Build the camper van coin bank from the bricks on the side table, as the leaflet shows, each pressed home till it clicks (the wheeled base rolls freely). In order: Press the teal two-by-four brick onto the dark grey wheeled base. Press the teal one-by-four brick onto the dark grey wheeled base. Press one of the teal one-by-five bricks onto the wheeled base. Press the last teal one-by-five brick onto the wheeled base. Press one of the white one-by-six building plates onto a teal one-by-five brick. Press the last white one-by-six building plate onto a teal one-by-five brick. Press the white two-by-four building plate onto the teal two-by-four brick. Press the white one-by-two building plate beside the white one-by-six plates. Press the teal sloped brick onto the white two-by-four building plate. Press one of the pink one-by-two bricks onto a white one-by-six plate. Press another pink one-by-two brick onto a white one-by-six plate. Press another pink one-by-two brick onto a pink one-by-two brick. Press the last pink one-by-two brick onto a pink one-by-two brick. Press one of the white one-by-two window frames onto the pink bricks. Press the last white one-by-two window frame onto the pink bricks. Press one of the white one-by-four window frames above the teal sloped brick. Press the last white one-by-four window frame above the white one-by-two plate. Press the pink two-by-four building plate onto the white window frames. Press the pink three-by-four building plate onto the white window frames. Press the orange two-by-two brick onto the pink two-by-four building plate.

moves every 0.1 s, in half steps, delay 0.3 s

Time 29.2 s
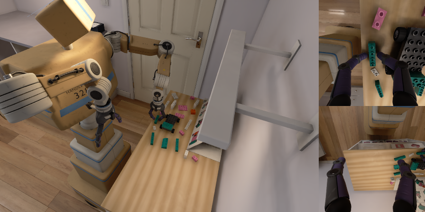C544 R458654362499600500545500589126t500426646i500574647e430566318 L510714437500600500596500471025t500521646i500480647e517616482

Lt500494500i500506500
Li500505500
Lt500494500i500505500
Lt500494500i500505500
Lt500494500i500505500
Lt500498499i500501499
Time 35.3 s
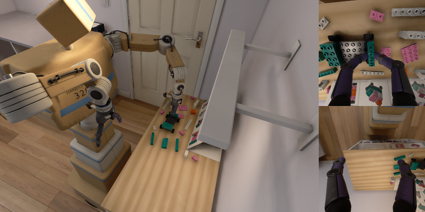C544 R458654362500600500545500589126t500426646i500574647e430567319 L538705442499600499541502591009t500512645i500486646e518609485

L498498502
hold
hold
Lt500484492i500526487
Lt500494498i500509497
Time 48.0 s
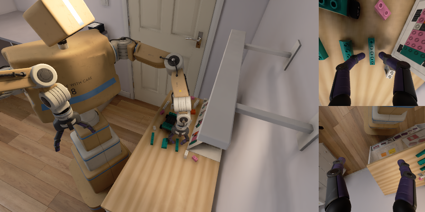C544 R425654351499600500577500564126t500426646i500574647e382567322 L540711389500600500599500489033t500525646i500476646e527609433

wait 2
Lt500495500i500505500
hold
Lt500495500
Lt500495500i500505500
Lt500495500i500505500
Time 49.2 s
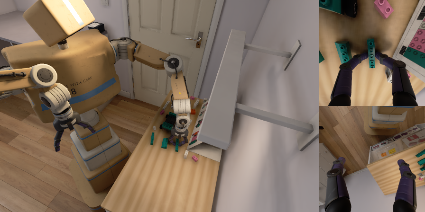C544 R425654351499600500577500564126t500426646i500574647e382567322 L540714389500600499599500488015t500515646i500484646e527612433

Lt500478488i500531482
Lt500472483i500540474
L497492503
L497482503t500473484
L497466505t500474485
L497450511
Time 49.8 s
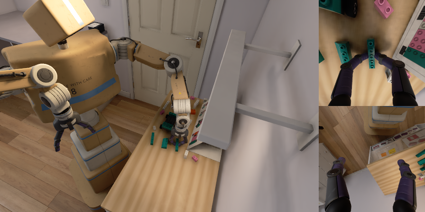C544 R425654351499600500577500564126t500426646i500574647e382567322 L540714389500600499599500488009t500512645i500487646e527612433

L495444526500504500500
L494450545498510501500
L494462566498514501500
L492474583497518503500
L491478594497522503500
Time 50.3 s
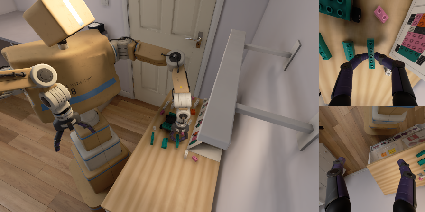C544 R425654351499600500577500564126t500426646i500574647e382567322 L540705392501600499599499487009t500512645i500486646e529606438

L492480602495524504500
L492484596497522503500e506506609
L492488583496520501500
L495494564498514501500
L495502541501508502500
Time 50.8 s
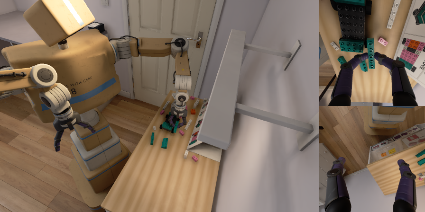C544 R425654351499600500577500564126t500426646i500574647e382567322 L539698413499600495595499470009t500512645i500486646e534600463

L495502520501504502500
L496500507500502500500
hold
hold
hold
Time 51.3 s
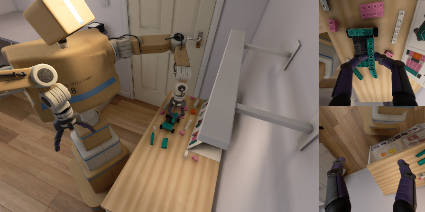C544 R425654351499600500577500564126t500426646i500574647e383566322 L538698428497600493591500459009t500512645i500486646e533603479

hold
hold
L498496499
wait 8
L498504501501500502500
L498510499503502503500
L498514499
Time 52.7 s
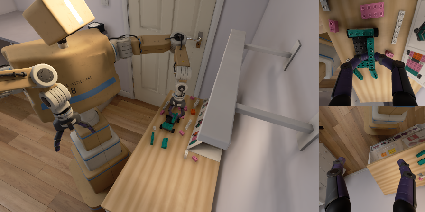C544 R425654351499600500577500564126t500426646i500574647e383566322 L538698428497600493591500459009t500512645i500486646e533603480

L498510501
L499506504
L499500504
L499498502501500498500
L498498501505500496500
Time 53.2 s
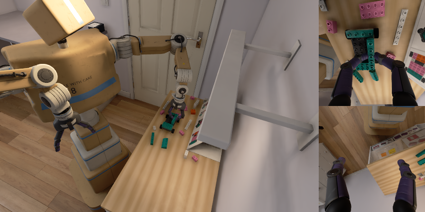C544 R425654351499600500577500564126t500426646i500574647e383566322 L538701428496600495591502458009t500512645i500486646e533604477

L496500499509500495500
L496500499509500495500
L498502499
L498504501502500499500
Lt500474486i500540474
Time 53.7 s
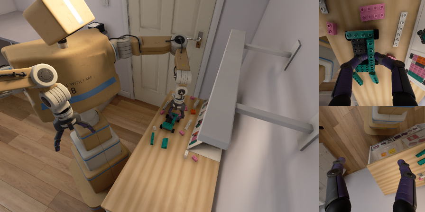C544 R425654351499600500577500564126t500426646i500574647e383566322 L538702428498600499591501458009t500512645i500486646e534604475

hold
hold
hold
hold
hold
hold
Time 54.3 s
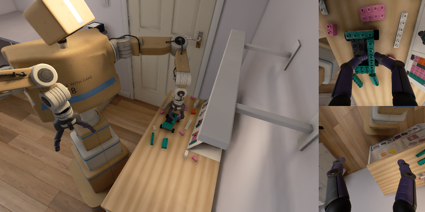C544 R425654351499600500577500564126t500426646i500574647e383566322 L538703428498600501591502459009t500512645i500486646e534604473

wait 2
L496502501
L496508501
L498508501
L498508501
L496510501
L496514501
L497518503
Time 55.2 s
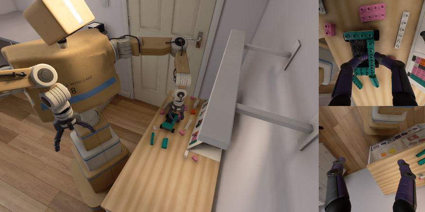C544 R425654351499600500577500564126t500426646i500574647e383566322 L538705428498600501591502459009t500512645i500486646e534605473

L495522505t500473484i500538477
L499516502
L501514502
hold
L499510504
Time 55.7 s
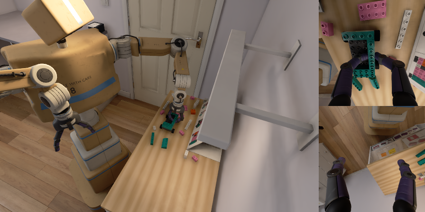C544 R425654351500600500577500564126t500426646i500574647e383566322 L538707428499600500591501458008t500512645i500487645e534606472

L499502504
L497494505
L497494505
L497494503
hold
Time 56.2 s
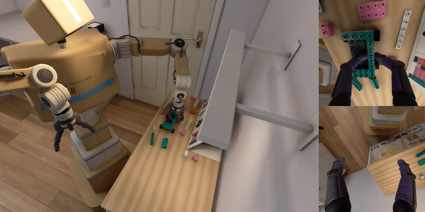C544 R425654351499600500577500564126t500426646i500574647e383567322 L538707428498600501591502458009t500511644i500486645e534606472

hold
hold
hold
hold
Lt500486493i500522490
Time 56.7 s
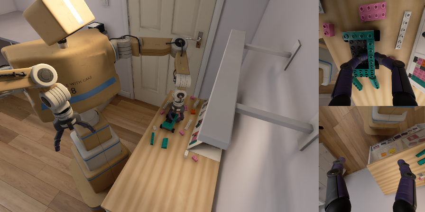C544 R425654351499600500577500564126t500426646i500574647e383566322 L538706428498600501591502459009t500511644i500486645e534606472

Lt500499500i500501500
Lt500502500i500498500
Lt500503500i500496500
Lt500509500i500491500
Lt500512500i500490500
Lt500509501i500493501
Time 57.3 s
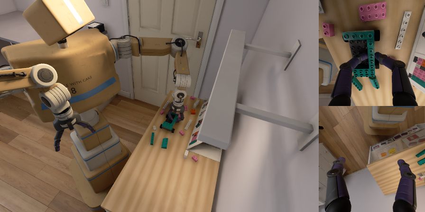C544 R425654351499600500577500564126t500426646i500574647e383566322 L538706428498600501591502459014t500514645i500484646e534606472

Li500497501
L498490501
L498478501
L495462497
L490448494500498500500
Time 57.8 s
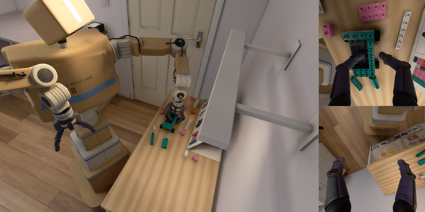C544 R425654351499600500577500564126t500426646i500574647e383566322 L538706428498600501591502459034t500525646i500475647e534606472

L477450484500496500500
L459468466501492498500
L440492450502486499500
L424504436500478500500
L413510429500474500500
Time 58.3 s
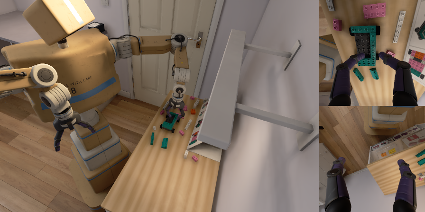C544 R425654351499600500577500564126t500426646i500574647e383566322 L535696426499600500592501461034t500525646i500475647e534602474

L411512428500472500500e491508401
L415514428498472501500
L424516436498476501500
L441514452500482500500
L460512470500488500500
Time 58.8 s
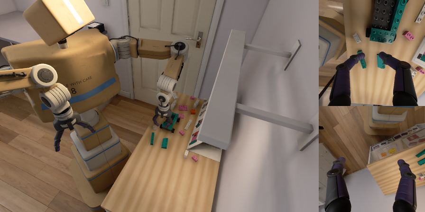C544 R425654351499600500577501564126t500426646i500574647e383566322 L515699408500600501598500481034t500525646i500475647e533603454

L479508485
hold
L496498501
hold
hold
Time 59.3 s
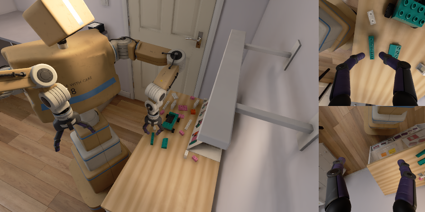C544 R425654351499600500577500564126t500426646i500574647e383566322 L504703399500600501600500493034t500525646i500475647e529607438

L500506500
L500520500
L498536501
L498546501
L499540502498500499500
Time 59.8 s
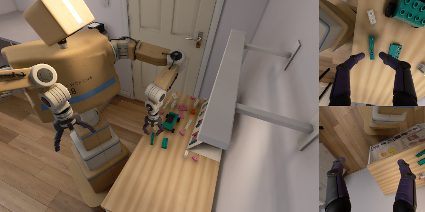C544 R425654351499600500577500564126t500426646i500574647e383567322 L504704399500600500600500492034t500525646i500475647e529608438

L496528501
L498512501
hold
hold
hold
